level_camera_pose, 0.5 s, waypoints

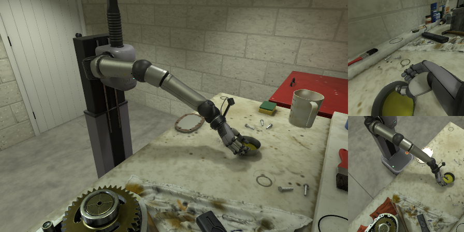R 265 476 664, 85 51 -8, -19 15 -97, 24, tips 12 21 105, 18 58 105, 3 58 105, -10 58 102. Camera 526, 0 47 88, 100 0 0
R566619416585551492481515403024t500500500i500500500m500500500r500500500

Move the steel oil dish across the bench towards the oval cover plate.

R568623415585551490480516403024r500499500
